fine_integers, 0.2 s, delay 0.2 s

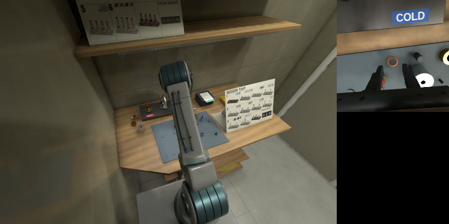R 589 -124 59, 0 0 -100, 0 -100 0, 40. Base. Head -17 46. Camera 1 127 772, 67 -20 -72, -29 -96 0
58941,-12414,5851,31415,-38,-41,4000,0,0,0,-2929,8015

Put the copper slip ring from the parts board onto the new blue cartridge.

58961,-12404,4069,31406,-67,-23,4000,2,0,1,-2929,8015
